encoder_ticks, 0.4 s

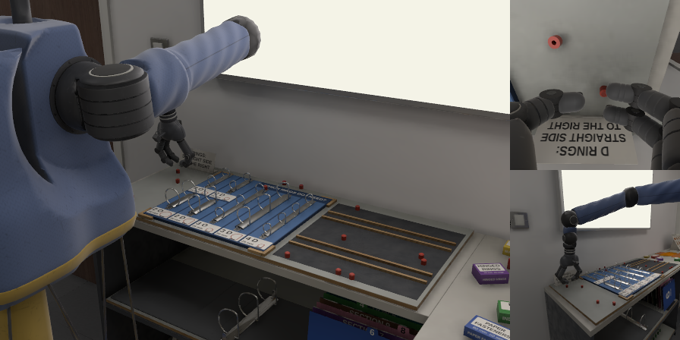R joints 96 -6 -112 79 -69 -1 89, 784 251 831, 18 -1 -98, 6 100 0, 22, tips 0 -23 159, 15 22 160, -15 21 161. Torso joints 685. Base. Camera -735 -1113 1599, 77 52 -36, 56 -83 -1
3136,1975,776,2942,1265,2038,3066,22,0,-23,159,15,22,160,-15,21,161,685,0,0,2048

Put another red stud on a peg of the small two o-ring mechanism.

3132,1963,774,2920,1260,2032,3084,22,0,-23,159,15,22,160,-15,21,161,685,0,0,2048
